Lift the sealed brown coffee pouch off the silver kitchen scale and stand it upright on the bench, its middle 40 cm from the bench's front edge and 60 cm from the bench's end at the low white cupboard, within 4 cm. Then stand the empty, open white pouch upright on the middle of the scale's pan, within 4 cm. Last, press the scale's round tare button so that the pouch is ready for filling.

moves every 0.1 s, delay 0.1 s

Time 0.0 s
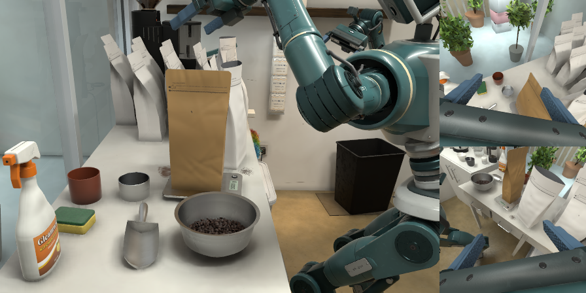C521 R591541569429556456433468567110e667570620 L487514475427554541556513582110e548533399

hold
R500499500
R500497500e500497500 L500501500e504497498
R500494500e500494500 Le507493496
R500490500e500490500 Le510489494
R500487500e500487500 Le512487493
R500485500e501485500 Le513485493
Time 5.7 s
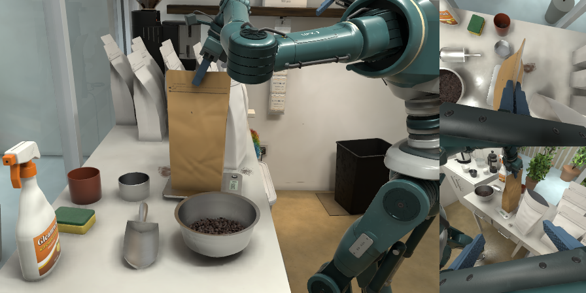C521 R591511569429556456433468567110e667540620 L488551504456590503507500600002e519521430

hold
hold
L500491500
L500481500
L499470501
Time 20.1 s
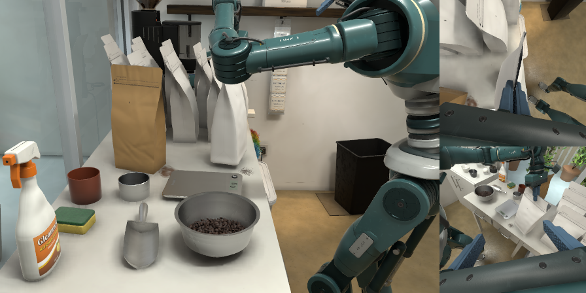C521 R591511569429556456433468567110e667540620 L514549558512590542596500472003e511528465

L494477487500496500500
L492488483500495500500
L489496477500494500500
L487499473500493500500
L485501469500491500500
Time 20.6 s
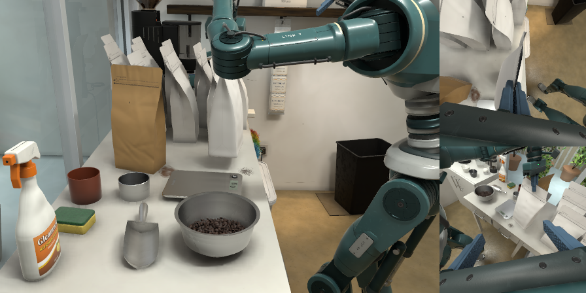C521 R591511569429556456433468567110e667540620 L509542548508590543598500482003e511525456

L484501465500490500500
L482500460500489500500
L480500457500489500500
L480500457500488500500
L481500458499488499500
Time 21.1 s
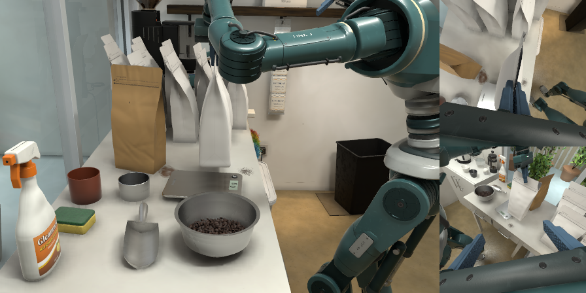C521 R591511569429556456433468567110e667540620 L499542528499590544600500502003e516522436

L482500461499489500500
L484500466500491500500
L487502471500492500500
L488503475500493500500
L491505481500494500500
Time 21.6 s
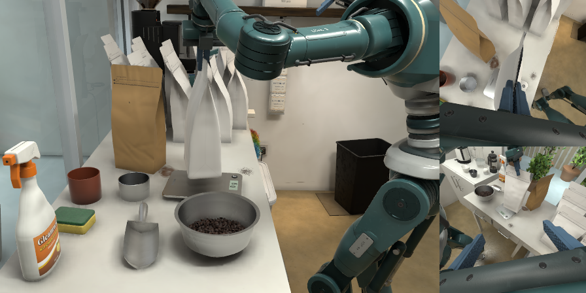C521 R591511569429556456433468567110e667540620 L491543511492590543598499518003e524517421

L493506485500496500500
L495506489499497500500
L497504493
L498502497500499500500
hold
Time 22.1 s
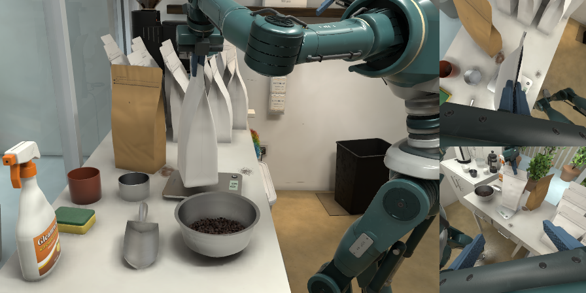C521 R591511569429556456433468567110e667540620 L489545505490590542597500523003e527515416

hold
hold
hold
hold
hold
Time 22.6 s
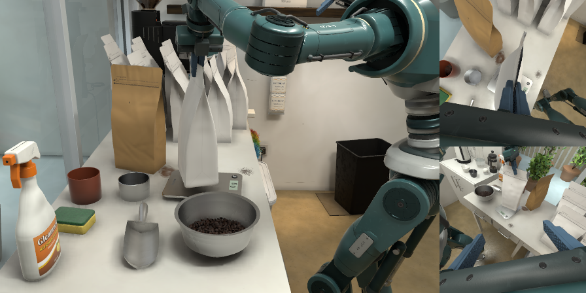C521 R591511569429556456433468567110e667540620 L489545505490590543597499523003e527515416

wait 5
L500505500
L501510500
L501512500
L500511500
hold
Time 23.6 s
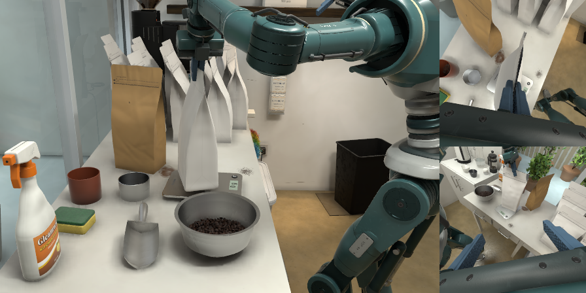C521 R591511569429556456433468567110e667540620 L489549505490590542597499523003e527515416

L500502500
hold
hold
L500500500
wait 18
L500500500499500501540
L500500500499500501540
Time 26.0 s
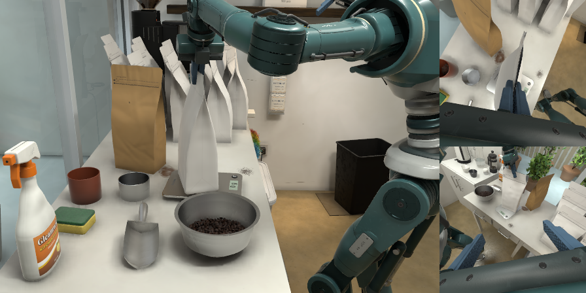C521 R591511569429556456433468567110e667540620 L489550505490590542597500523008e527515416

L500500500500500500540
L500500500500500499540
L500500500500500500540
L500500500500500500540
L500500500500500500537
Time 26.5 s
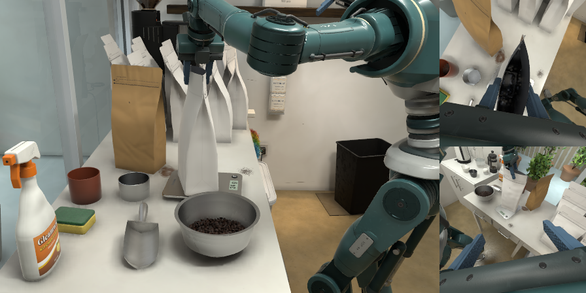C521 R591511569429556456433468567110e667540620 L489550505490590542597500523053e527515416

hold
hold
hold
hold
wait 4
L500492500
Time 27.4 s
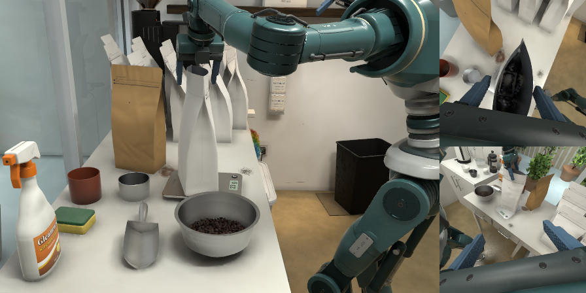C521 R591511569429556456433468567110e667540620 L489550505490590542597500523081e527515416

L500481500
L500467500
L502459501
L510463506501495500500
L519474512501489500460
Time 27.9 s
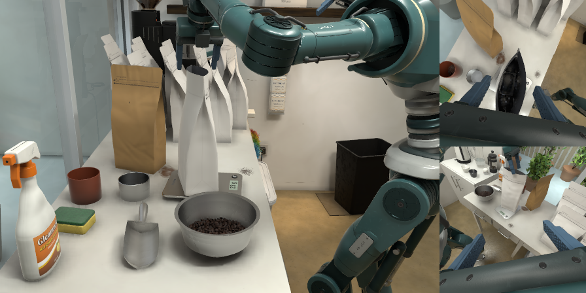C521 R591511569429556456433468567110e667540620 L490536506490590542597500524081e524516420

L527488516501485500460
L531498519500482500460
L534503521500480500500
L534504521501480500500e487502522
L535504520501481500460
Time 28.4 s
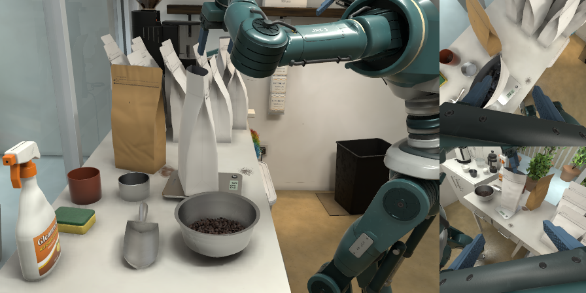C521 R591511569429556456433468567110e667540620 L505532515477590538586501552068e519517428

L534503519501481500460
L532506519500480500460
L528511517501480500460e487496538
L523525512501482500464e493493525
L517538507500484499500e496501516
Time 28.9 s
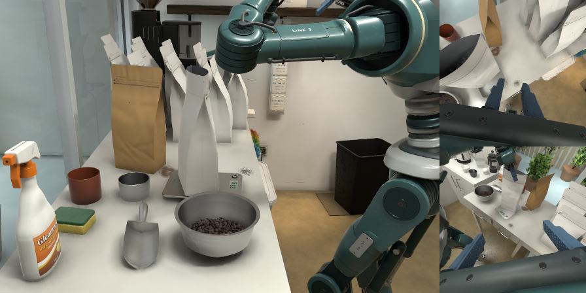C521 R591511569429556456433468567110e667540620 L521536524464589528563501578023e512517446

L509549502500487499500e499513506
L502556499500488500500
L499557496501489500500
L500558496501490500500
L500557496500490500500
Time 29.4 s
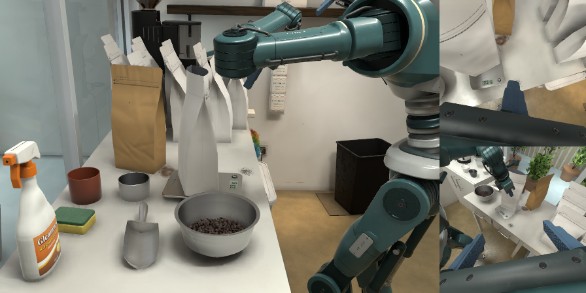C521 R591511569429556457433468567110e667540620 L524563524458589520543500590000e513527447

L499557496500489500500
L498556492500488500500
L498555488501486500500
L499550484501485501500e507518496
L499544483500485501500
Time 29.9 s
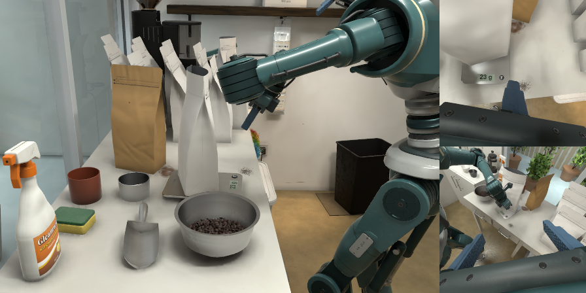C521 R591511569429556457433468567110e667540620 L523592520455589510522500598000e516539446

L499533486500488500500
L499523489500491500500
L499511494
hold
hold
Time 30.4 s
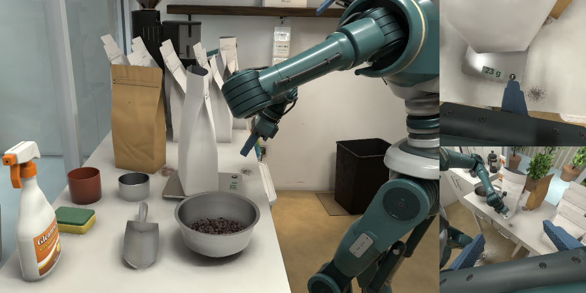C521 R591511569429556456433468567110e667540620 L523605515453588503506500600000e518543445

L500500500
L499501500
L496508501
L493516501
L489525502
L485530503
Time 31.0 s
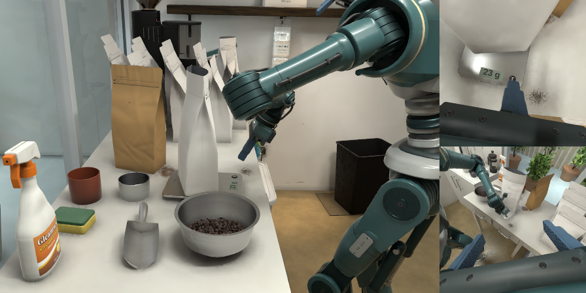C521 R591511569429556456433468567110e667540620 L520611515453588503506500600000e519545445

L486528503500500499500
L490521502
L495511501
hold
hold
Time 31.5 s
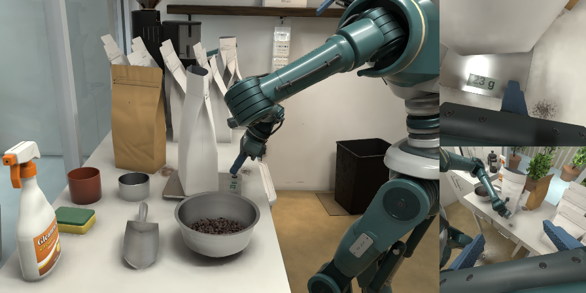C521 R591511569429556457433468567110e667540620 L516620516454589503506500600000e520547446

hold
L500501500
L500502500
L500504500
L500504500
L500504500
L500504500
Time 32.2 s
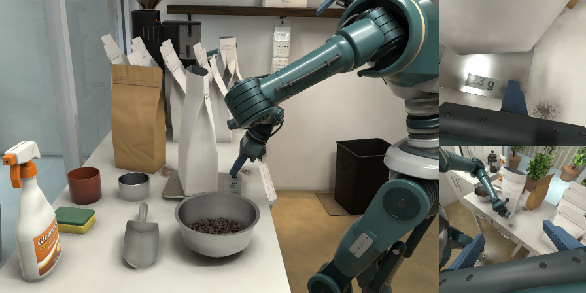C521 R591511569429556456433468567110e667540620 L516622516454589503506500600000e520548446

L500505500
L500505500
L500500500
hold
hold
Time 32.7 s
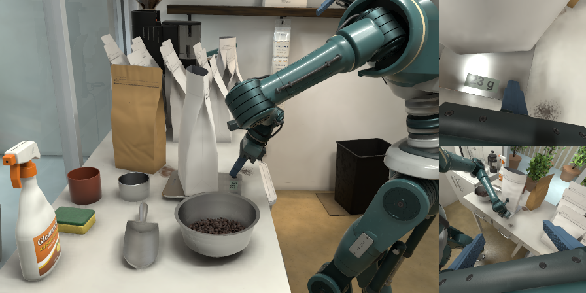C521 R591511569429556456433468567110e667540620 L516623516454589503506500600000e520548446

hold
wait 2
L500497500
L501493500
L502487500
L502484500
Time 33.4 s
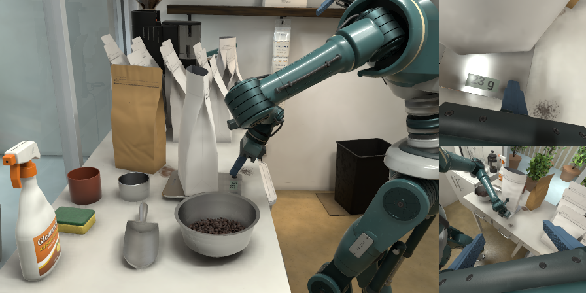C521 R591511569429556456433468567110e667540620 L516621516454589503506500600000e520547446

L501488500
hold
hold
hold
L506496499
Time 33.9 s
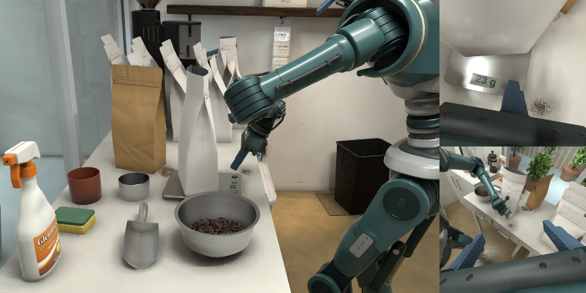C521 R591511569429556456433468567110e667540620 L516617516454589503506500600000e520546445

L513490499500499500540
L522483498500499500540
L529477498500500500540
L536472497500500501540
L540470497500500501540e498504515
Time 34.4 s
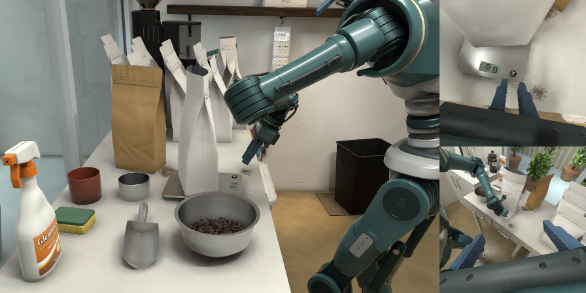C521 R591511569429556456433468567110e667540620 L529607515453588503505500600029e520547447

L538471497500500500540e495499521
L533474497499500500532e493496526
L525481498499499500500e493494525
L518487499e494494521
L509493500e497496513
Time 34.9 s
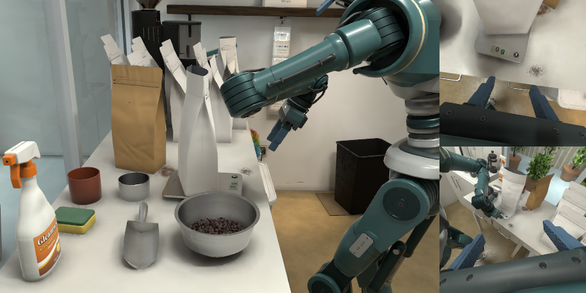C521 R591511569429556456433468567110e667540620 L544595513453588502505500600070e517545458

L503498500e499499505
hold
hold
hold
hold
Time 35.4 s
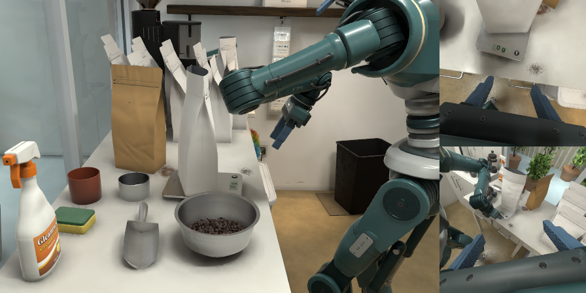C521 R591511569429556456433468567110e667540620 L545594513453588502505500600070e516545460

hold
hold
hold
hold
